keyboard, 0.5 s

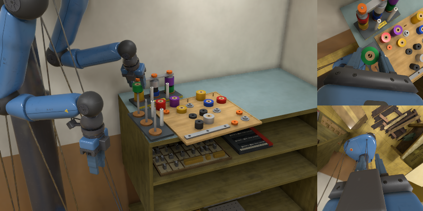R -203 684 915, 0 100 0, -35 0 -94, 30. L -102 637 1459, 13 88 46, 96 0 -27, 49. Base. Camera 808, -1 46 89, 100 1 0

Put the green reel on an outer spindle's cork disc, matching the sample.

L> a1 f46 w1 x8
